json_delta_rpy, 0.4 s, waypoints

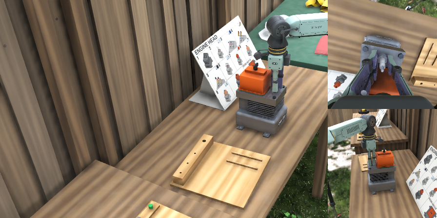R 578 21 193, 0 0 -100, -57 82 0, 20. Base. Camera -441 1065 1088, 73 -39 -56, -53 -84 -11

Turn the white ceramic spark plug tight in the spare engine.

{"arm": {"position": {"x": 0.2, "y": 1.0, "z": 0.0}, "rotation": {"roll": 0.0, "pitch": 0.0, "yaw": -9.6}, "grip": 0.00}, "base": {"forward": -0.1, "left": 0.0, "turn_left": 0.0}}
